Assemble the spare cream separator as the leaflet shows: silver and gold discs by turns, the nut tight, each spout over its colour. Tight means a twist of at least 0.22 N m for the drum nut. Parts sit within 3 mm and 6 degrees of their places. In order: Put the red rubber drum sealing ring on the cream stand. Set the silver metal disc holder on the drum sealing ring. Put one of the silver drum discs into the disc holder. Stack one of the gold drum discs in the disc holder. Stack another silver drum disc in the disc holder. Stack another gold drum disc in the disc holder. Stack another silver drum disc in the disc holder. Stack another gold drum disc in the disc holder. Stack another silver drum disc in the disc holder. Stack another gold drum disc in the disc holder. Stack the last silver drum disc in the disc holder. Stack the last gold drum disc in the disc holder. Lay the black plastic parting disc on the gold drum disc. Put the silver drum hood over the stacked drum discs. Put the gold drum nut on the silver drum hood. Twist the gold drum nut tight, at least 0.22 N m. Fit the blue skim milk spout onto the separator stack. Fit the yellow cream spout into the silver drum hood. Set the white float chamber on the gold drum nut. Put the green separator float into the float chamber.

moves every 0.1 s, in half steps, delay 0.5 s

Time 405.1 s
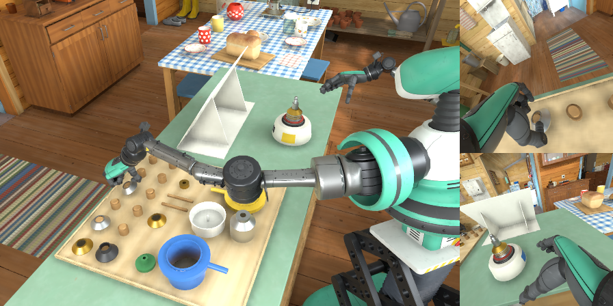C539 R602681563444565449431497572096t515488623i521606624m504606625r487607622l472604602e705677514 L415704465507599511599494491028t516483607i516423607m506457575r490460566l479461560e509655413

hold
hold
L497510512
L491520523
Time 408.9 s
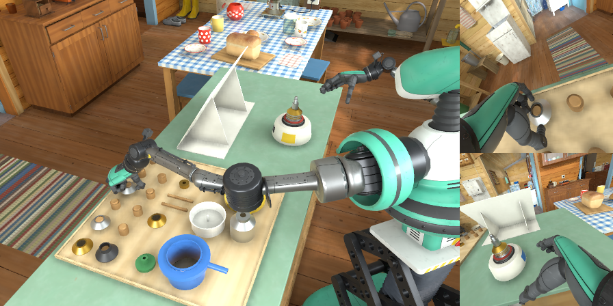C539 R602681563444565449431497572096t515488623i521606624m504606625r487607622l472604602e705677514 L417709462508599511599493491036t515488612i515419612m506457575r490460566l479461560e510656408

L502496500
L500492500
L500492504
L501494510
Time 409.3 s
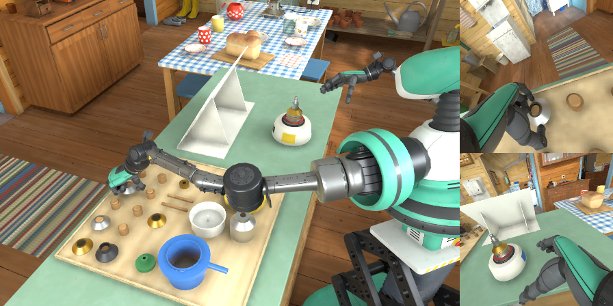C539 R603681563444565449431497572096t515488623i521606624m504606625r487607622l472604602e705677514 L417711462507599511599494491036t515488612i515419612m506457574r490460566l479461560e510656408

L501500508
L498504504
L498506500
L500504500
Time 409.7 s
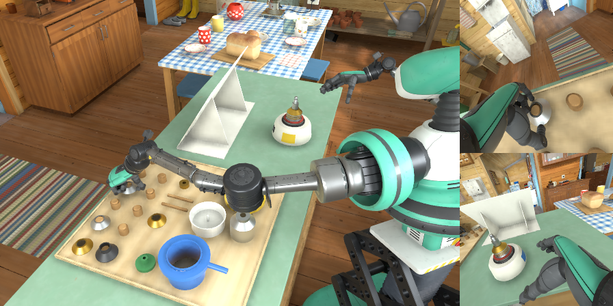C539 R602681563444565449431497572096t515488623i521606624m504606625r487607622l472604602e705677514 L417710462507599511599493491036t515488612i515418612m506457575r490460566l479461560e510656408

hold
hold
hold
Lt500499499i501505495
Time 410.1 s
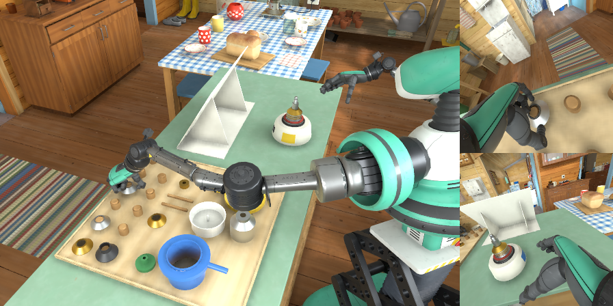C539 R603681563444565449431497572096t515488623i521606624m504606625r487607622l472604602e705677514 L417710464508599511599493491036t515488612i515419612m506457575r490460566l479461560e510656410

hold
Li501504496
Lt500494500i500502502m500500499l500500499
Lm500500498r500500498l500499498
Lt501494498i500502501
Lm500500498r500500498
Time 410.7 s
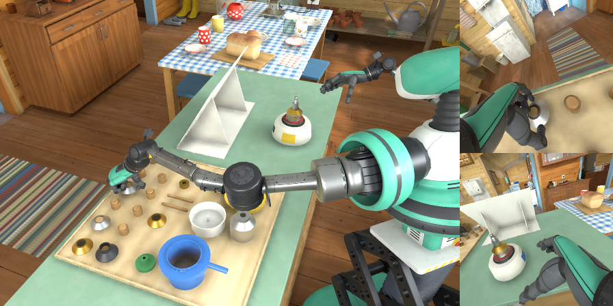C539 R603681563444565449431497572096t515488623i521606624m504606625r487607622l472604602e705677514 L417710464507599511599494491035t515488611i515420611m506457574r490460566l479461560e510657410

Ll500500499
L500504500t500496499m500500499
hold
hold
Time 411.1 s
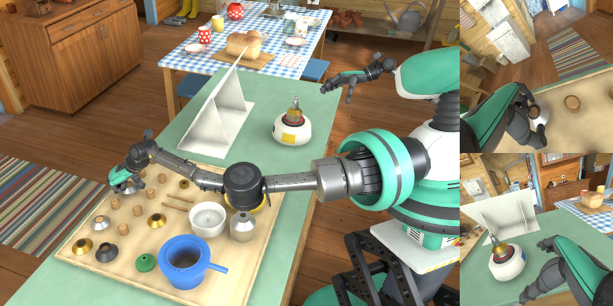C539 R603681563444565449431497572096t515488623i521606624m504606625r487607622l472604602e705677514 L417710464507599511599494491032t515486611i516422610m506457573r490460565l479461559e510657410

hold
hold
L500502500
hold
L500500500
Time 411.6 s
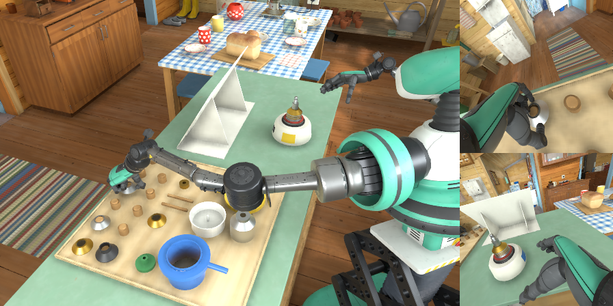C539 R603681563444565449431497572096t515488623i521606624m504606625r487607622l472604602e705677514 L417710464507599511599494491031t515486609i516422609m506457571r490460563l479460557e510657410

L500498500
hold
L498496500
L500492498
L500492500
L500490500
L500490500
L500490498
L500490498
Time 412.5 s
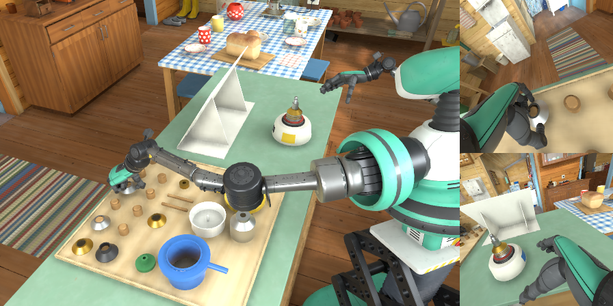C539 R603681563444565449431497572096t515488623i521606624m504606625r487607622l472604602e705677514 L417710464507599511599494491031t515486609i516422610m506457571r490460563l479460557e510656410

L500486500
L500484500
L500484500
L500484500
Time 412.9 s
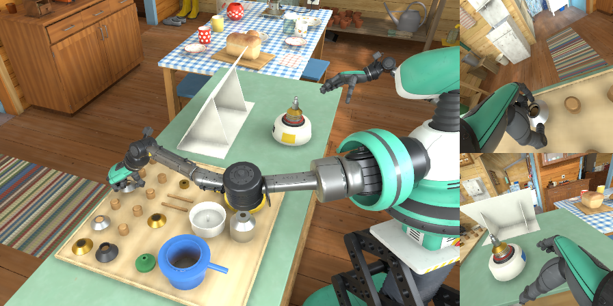C539 R602681563444565449431497572096t515488623i521606624m504606625r487607622l472604602e705677514 L417708464507599511599493491031t515485609i516422610m506457571r490460563l479460557e510656409

L500484500
L500486500
hold
hold
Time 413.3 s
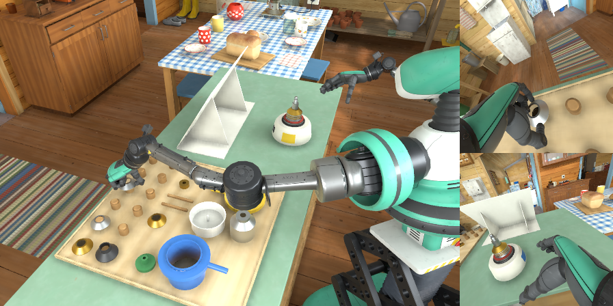C539 R602681563444565449431497572096t515488623i521606624m504606625r487607622l472604602e705677514 L417706464507599511599493491031t515485609i516422610m506457571r490460563l479460557e509655409

hold
L514492499500502500500
L528486500500506500500
L548484501500510500500
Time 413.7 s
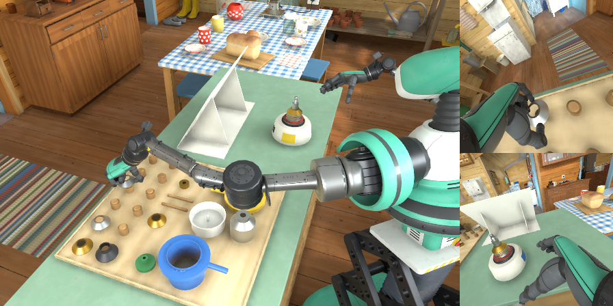C539 R603681563444565449431497572096t515488623i521606624m504606625r487607622l472604602e705677514 L417703464507599511599494491031t515485609i516422610m506457571r490460563l479460557e509655409

L564484502500512500500
L582482505500516500500
L597480508502520498500
L607478513502524498500e524448432
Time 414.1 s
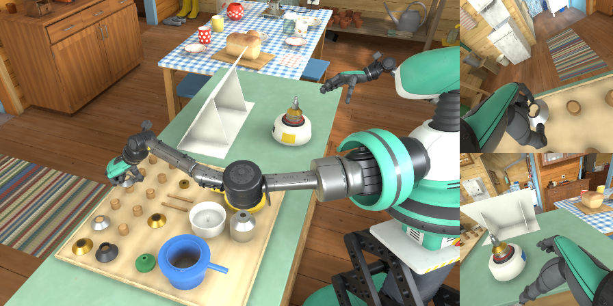C539 R602681563444565449431497572096t515488623i521606624m504606625r487607622l472604602e705677514 L417703464508599511599493491031t515485609i516422610m506457571r490460563l479460557e509654408

L613478517500526498500e526452442
L616478520500526498500e525460452
L616478522500526496500
L614474529502526496500
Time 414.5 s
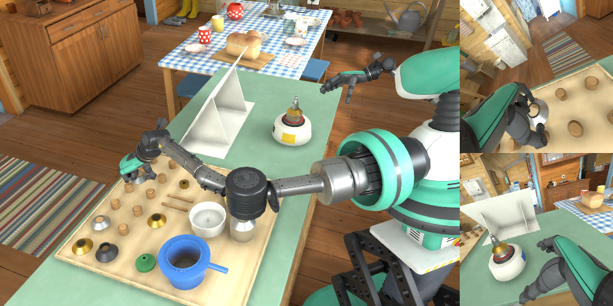C539 R602681563444565449431497572096t515488623i521606624m504606625r487607622l472604602e705677514 L430699464507599510598495483031t515485609i516422610m506457571r490460563l479460557e511647394

L612474533500526498500
L611474537500526498500
L609474541500526498500
L605474545502528498500
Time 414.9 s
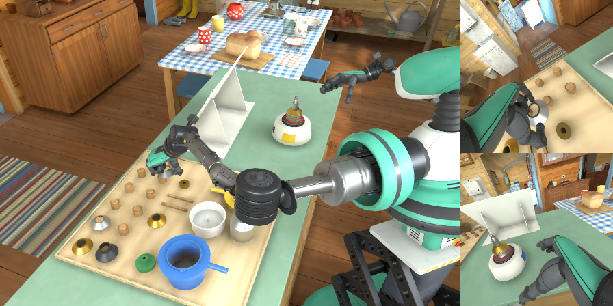C539 R603681563444565449431497572096t515488623i521606624m504606625r487607622l472604602e705677514 L453695467508599508594495466031t515485609i516422610m506457571r490460563l479460557e516636382

L603474549502528498500
L602474553500526498500t501497500i500504499r500499499
L602476555500526500500
L598476560500526500500
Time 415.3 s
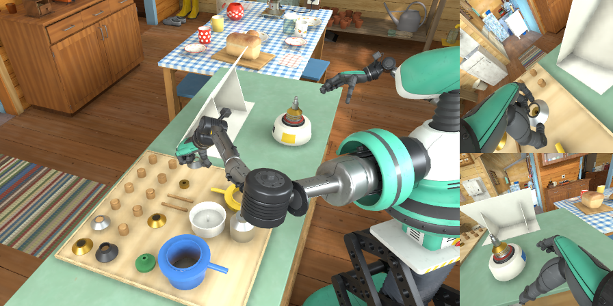C539 R603681563444565449431497572096t515488623i521606624m504606625r487607622l472604602e705677514 L476690473510599507586494450031t515485609i516422610m506457571r490460563l479460557e520632376

L596476564502528498500
L593476568500528498500
L591476570500526500500
L589476574500526500500
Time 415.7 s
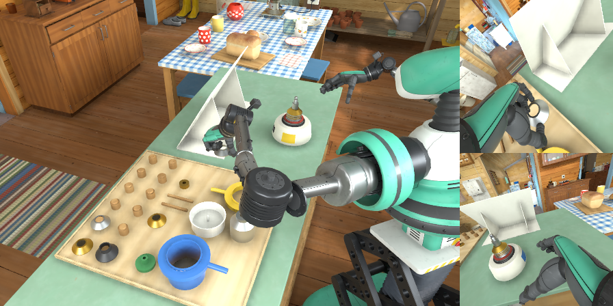C539 R603681563444565449431497572096t515488623i521606624m504606625r487607622l472604602e705677514 L498685482512599505575494435031t515485609i516422610m506457571r490460563l479460557e518633378

L585476577502526500500e487560613
L581478581502526498500e498548618
L580478583500524500500e508536622
L578478585500524500500
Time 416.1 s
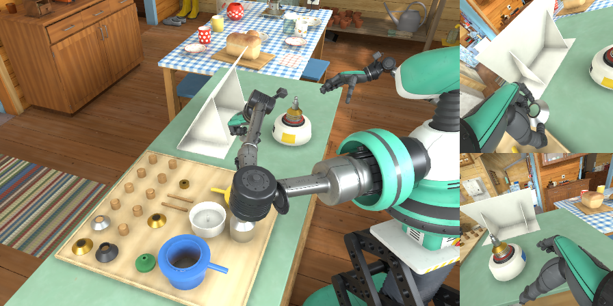C539 R603681563444565449431497572096t515488623i521606624m504606625r487607622l472604602e705677514 L518680495512599503561494421031t516486610i516422610m506457571r490459563l479460557e512642390

L576476587502524500500
L574478587502524500500
L570480590502524500500
L562484588498522500500
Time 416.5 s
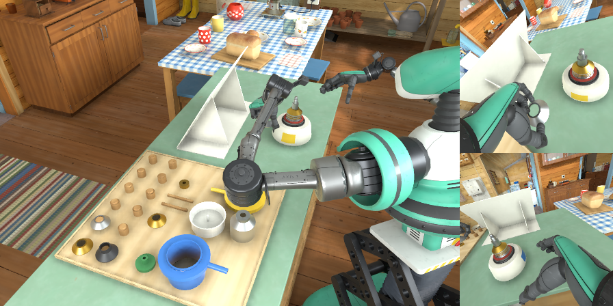C539 R602681563444565449431497572096t515488623i521606624m504606625r487607622l472604602e705677514 L535675510513599501546495411031t516486610i516422610m506457571r490459563l479460557e509655413

L551492579494520498500
L531510550484512495500
L511530519476504494500
L498538502474500494500
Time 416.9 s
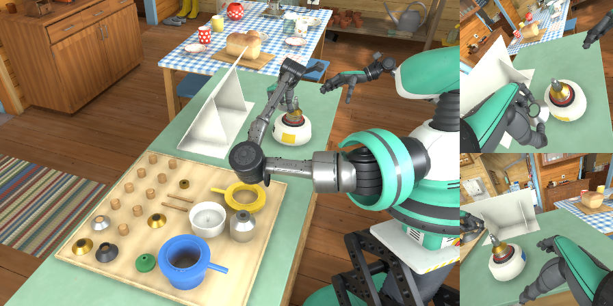C539 R603681563444565449431497572096t515488623i521606624m504606625r487607622l472604602e705677514 L549671526513599498532494405031t516486610i516422610m506457571r490459563l479460557e515659438

L496534500476500496500
L498526500480498497500
L502520500484498497500
L500514500490500499500
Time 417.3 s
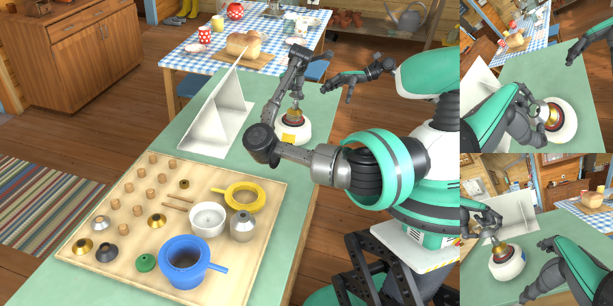C539 R603681563444565449431497572096t515488623i521606624m504606625r487607622l472604602e705677514 L562669543513599490516487402031t516486610i516422610m506457571r490459563l479460557e525658456

L500508500494500498500
hold
hold
L500500500
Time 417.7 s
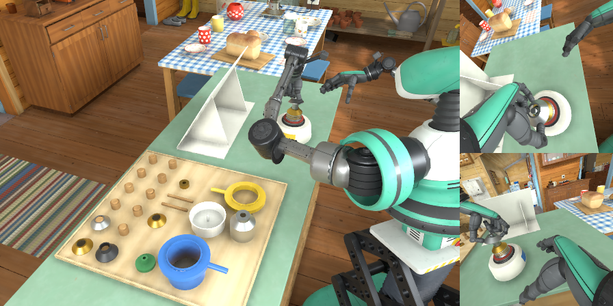C539 R602681563444565449431497572096t515488623i521606624m504606625r487607622l472604602e705677514 L562676543516595474515471405031t516486610i516422610m506457571r490459563l479460557e529658461

hold
hold
hold
L498498498502500500500t499496500
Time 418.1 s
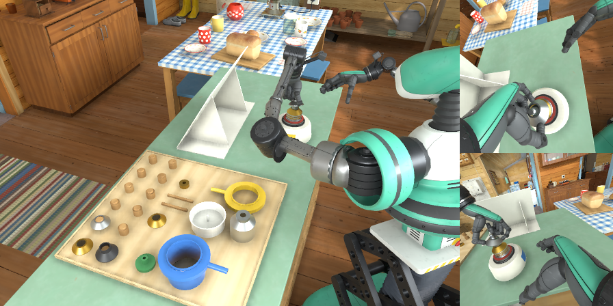C539 R603681563444565449431497572096t515488623i521606624m504606625r487607622l472604602e705677514 L562678543518593467516464408031t516486610i516422610m506457571r490459563l479460557e530658462

L496498498504500498500
L496502500
L500506500
L502506500
L502504498
L500504498504500500500
L500504496508500501500e487502485
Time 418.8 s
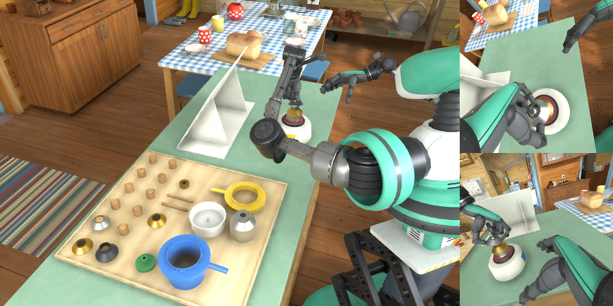C539 R603681563444565449431497572096t515488623i521606624m504606625r487607622l472604602e705677514 L562678543519593469515466407031t515485610i516422610m506457571r490459563l479460557e530658462

L502504496516500503500
L502502496520500505500
L502502496522500505500
L502504498524500504500
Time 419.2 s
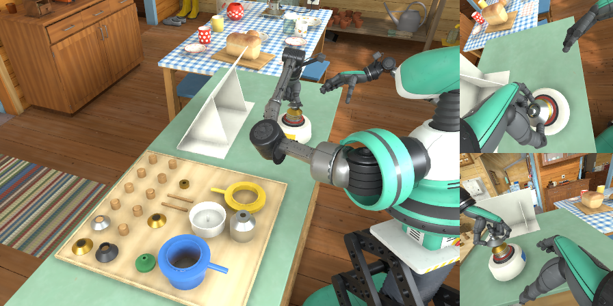C539 R603681563444565449431497572096t515488623i521606624m504606625r487607622l472604602e705677514 L562680543519593469515466407031t515485610i516422610m506457571r490459563l479460557e529659461

L502506498522500503500
L502506498520500503500
L502506498516500503500
L502506498510500503500
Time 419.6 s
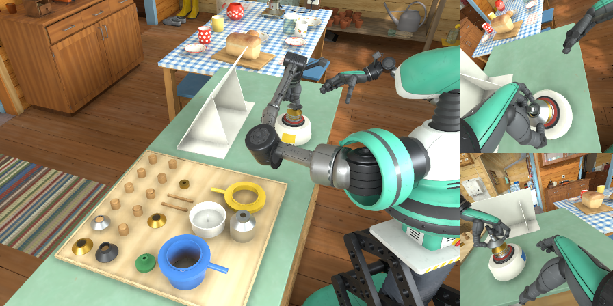C539 R602681563444565449431497572096t515488623i521606624m504606625r487607622l472604602e705677514 L562680543517596478516475404031t515485610i516422610m506457571r490459563l479460557e526660457

L502504498506500502500
hold
hold
L502504500500502496500
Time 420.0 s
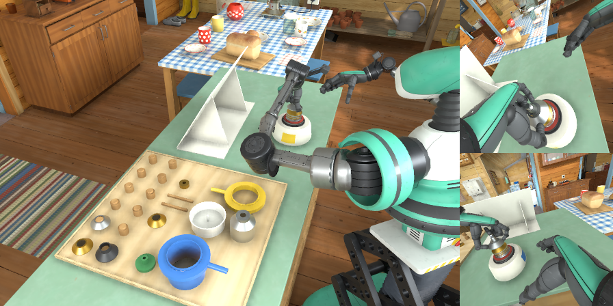C539 R602681563444565449431497572096t515488623i521606624m504606625r487607622l472604602e705677514 L562682543515599495516493402031t515485610i516422610m506456571r490459563l479460557e523664451

L502504500500500494500
L502504500499500492500
L502506498501500490500
L500506498501500492500
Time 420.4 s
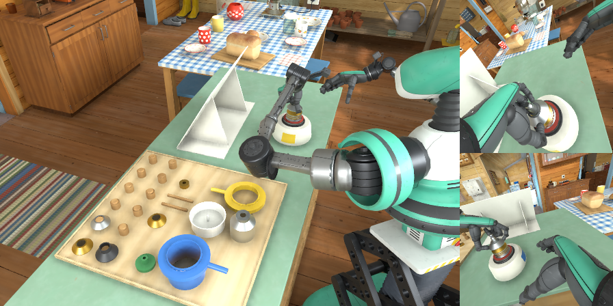C539 R602681563444565449431497572096t515488623i521606624m504606625r487607622l472604602e705677514 L562682543514599499517497401031t515485610i516422610m506456570r490459563l479460557e522665449

L500506498500500494500
hold
hold
hold
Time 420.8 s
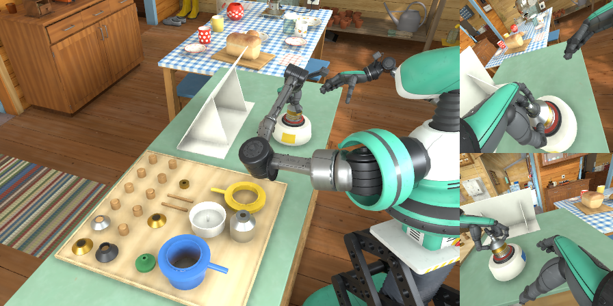C539 R602681563444565449431497572096t515488623i521606624m504606625r487607622l472604602e705677514 L562682543518598500516497401031t515485610i516422610m506457570r490459563l479460557e521665448

Lt500497499i500503499m500500501
L502504500t500499500i500501500
L502502500t500500501i500500501m500500501
L502498498t500501502i500499503
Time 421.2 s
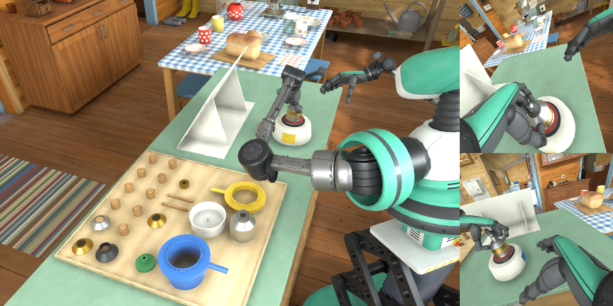C539 R603681563444565449431497572096t515488623i521606624m504606625r487607622l472604602e705677514 L562682543522597501516497401031t515485610i516422610m506457569r490459563l479460557e521666447

L500492498t500502503i500498504
L500484500t500502503i500498504
L500476500t500502503m500500499
L502474500i500499501
L500484500i500499501m500500501r500500501l500500501
L500494500t500501500i500498501m500500503r500500502
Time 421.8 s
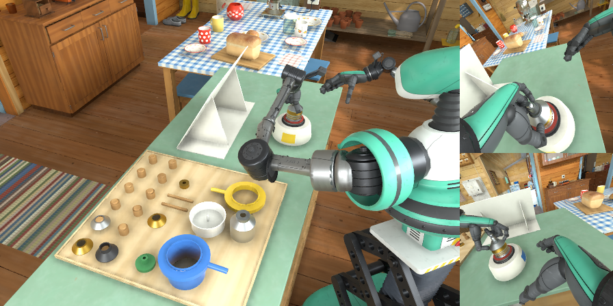C539 R602681563444565449431497572096t515488623i521606624m504606625r487607622l472604602e705677514 L562682543522597500516496401032t515486612i515421612m506456570r490459563l479460557e521666447

Lt500502500l500500502
Li500498500m500500503r500500502
L500496500t500499496i500501496r500501502
L500480500t500495492i500504492
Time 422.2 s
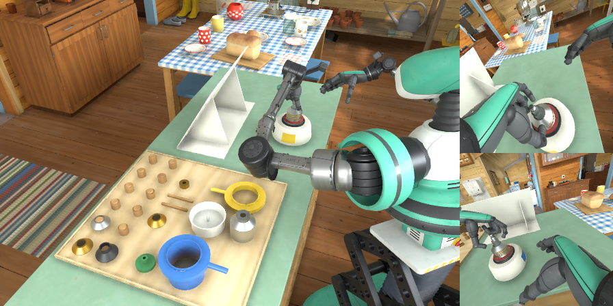C539 R603681563444565449431497572096t515488623i521606624m504606625r487607622l472604602e705677514 L562678543522597500516496401035t515488615i515419615m506456570r490459563l479460557e521665448

L498462498t501495493
L487454485i500502498
L470458470500498500500t500497500i500503499r500500499
L446480447500494500500t500499499i500502499r499500500l501501501e468488444
L427504431500492500500t500498499i500502499r500500499l501501500
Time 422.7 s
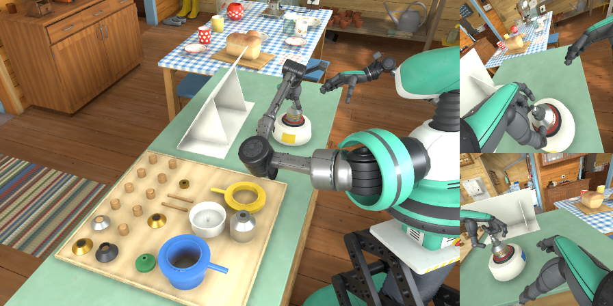C539 R603681563444565449431497572096t515488623i521606624m504606625r487607622l472604602e705677514 L562677543522597500516496401037t515489614i515417615m506457574r490459565l478460559e521664448

L419520421500494500500t501495498i501504498m500500498r500499498l500500498
L421524421500494500500t500500499i500499500m500500501r500500501l500499500
L421522421500494500500t500501500i500499500m500500501r500500501l500500501
L421522421500494500500
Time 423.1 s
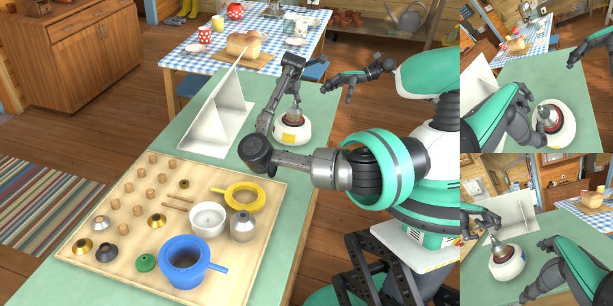C539 R603681563444565449431497572096t515488623i521606624m504606625r487607622l472604602e705677514 L559669540522598500516496401030t516484608i516422609m506457574r490460566l478460559e520661448

L421522421500494500500
L421522421500492500500t500501500
L419520421500492500500
L421520421500494500500
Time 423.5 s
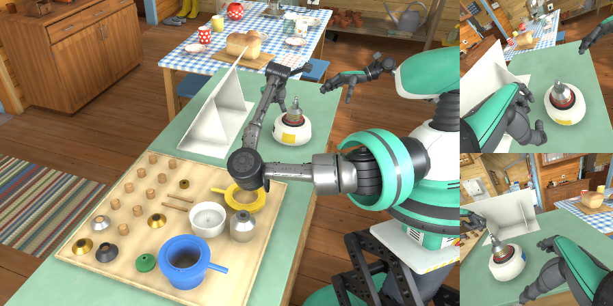C539 R602681563444565449431497572096t515488623i521606624m504606625r487607622l472604602e705677514 L543672526522598502521497402024t516480606i516425607m506457573r490460565l478461558e512661428

L419520421500494500500e530416410
L419522421500492500500
L419522421500492500500
L421524421498492500500
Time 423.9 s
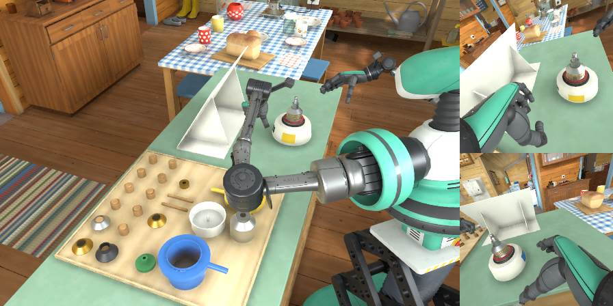C539 R602681563444565449431497572096t515488623i521606624m504606625r487607622l472604602e705677514 L527677510522598504526498404028t516483607i516423607m506457574r490460566l479461560e510653403

L421522421498492500500
L419522421500494500500
L419522421500494502500
L421522421500492502500
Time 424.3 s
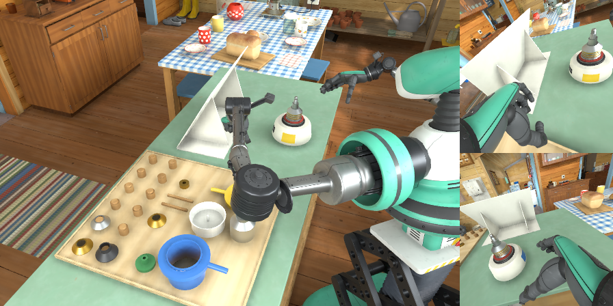C539 R603681563444565449431497572096t515488623i521606624m504606625r487607622l472604602e705677514 L510681494521598506531499405028t516483607i516423607m506457574r490460566l479461560e515636384

L421522421500492500500
L421522421500494500500
L421522423498494500500
L421522423498492502500
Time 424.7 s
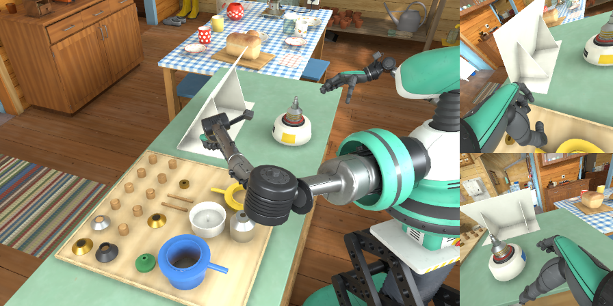C539 R603681563444565449431497572096t515488623i521606624m504606625r487607622l472604602e705677514 L494686478521598506536498407028t516483607i516423607m506457574r490460566l479461560e522628374

L423522421500492502500
L423522421500494502500
L421522421500494500500
L421522423500492500500
